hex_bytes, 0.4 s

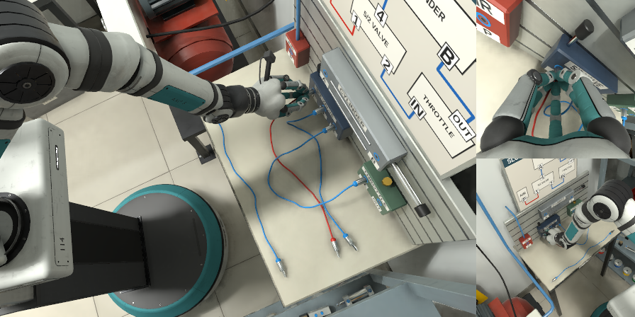R 37 786 396, 76 57 31, 20 25 -95, 7, tips 0 -12 147, 12 -4 147, 7 10 147, -6 9 147, -11 -4 147. Camera 884, -15 95 28, 99 16 0

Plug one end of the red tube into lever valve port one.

7EE8027DC8018007FFFFF8008008008008008008008008007F380D802800800800
